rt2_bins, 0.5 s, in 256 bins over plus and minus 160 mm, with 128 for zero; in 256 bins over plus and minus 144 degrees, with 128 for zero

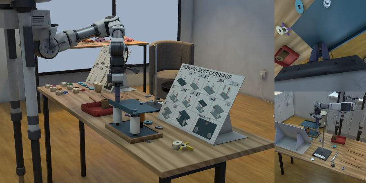R 450 -331 138, 0 1 -100, -44 -90 -1, 12. Base. Camera -299 -1731 539, 51 83 -23, 85 -52 0

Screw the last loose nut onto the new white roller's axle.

0 126 127 128 128 128 71 236 128 128 128
